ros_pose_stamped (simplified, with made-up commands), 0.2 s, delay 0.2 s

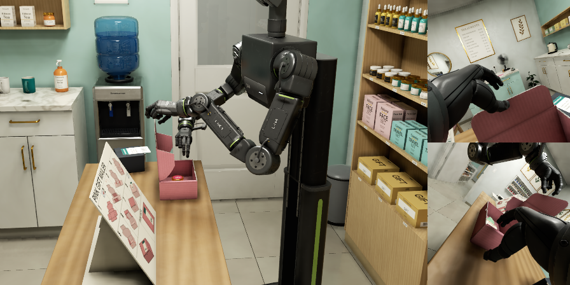R 312 -241 83, 15 43 -89, 32 83 46, 66, tips 12 0 104, 20 79 105, 5 79 105, -8 34 55, -18 33 50. L 465 -113 283, 40 -54 -74, -81 17 -56, 33, tips 12 -16 104, 20 -62 105, 6 -62 105, -8 -33 56, -18 -33 50. Base. Camera 802 1561 768, -30 -90 -32, -95 31 1
right_pose: {position: {x: 0.3124, y: -0.2408, z: 0.0834}, orientation: {x: 0.177, y: 0.956, z: 0.232, w: 0.034}}
right_gripper: {position: 0.0659}
right_thumb: {thumb_x: 0.0125, thumb_y: 0.0002, thumb_z: 0.1044}
right_index: {index_x: 0.0197, index_y: 0.0786, index_z: 0.1052}
right_middle: {middle_x: 0.0053, middle_y: 0.0788, middle_z: 0.1053}
right_ring: {ring_x: -0.0083, ring_y: 0.0339, ring_z: 0.0552}
right_little: {little_x: -0.0178, little_y: 0.0326, little_z: 0.0500}
left_pose: {position: {x: 0.4652, y: -0.1128, z: 0.2832}, orientation: {x: -0.533, y: 0.765, z: -0.362, w: 0.008}}
left_gripper: {position: 0.0331}
left_thumb: {thumb_x: 0.0122, thumb_y: -0.0163, thumb_z: 0.1045}
left_index: {index_x: 0.0197, index_y: -0.0620, index_z: 0.1054}
left_middle: {middle_x: 0.0056, middle_y: -0.0620, middle_z: 0.1055}
left_ring: {ring_x: -0.0082, ring_y: -0.0335, ring_z: 0.0558}
left_little: {little_x: -0.0179, little_y: -0.0327, little_z: 0.0501}
base: {forward: 0.0000, left: 0.0000, turn_left: 0.000}

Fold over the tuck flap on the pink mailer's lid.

right_pose: {position: {x: 0.3249, y: -0.2448, z: 0.0645}, orientation: {x: 0.185, y: 0.955, z: 0.229, w: 0.044}}
right_gripper: {position: 0.0662}
right_thumb: {thumb_x: 0.0124, thumb_y: 0.0002, thumb_z: 0.1044}
right_index: {index_x: 0.0196, index_y: 0.0790, index_z: 0.1052}
right_middle: {middle_x: 0.0053, middle_y: 0.0789, middle_z: 0.1053}
right_ring: {ring_x: -0.0084, ring_y: 0.0339, ring_z: 0.0553}
right_little: {little_x: -0.0172, little_y: 0.0327, little_z: 0.0496}
left_pose: {position: {x: 0.4656, y: -0.1126, z: 0.2827}, orientation: {x: -0.533, y: 0.765, z: -0.362, w: 0.008}}
left_gripper: {position: 0.0332}
left_thumb: {thumb_x: 0.0123, thumb_y: -0.0161, thumb_z: 0.1045}
left_index: {index_x: 0.0197, index_y: -0.0618, index_z: 0.1054}
left_ring: {ring_x: -0.0083, ring_y: -0.0334, ring_z: 0.0558}
left_little: {little_x: -0.0181, little_y: -0.0327, little_z: 0.0497}
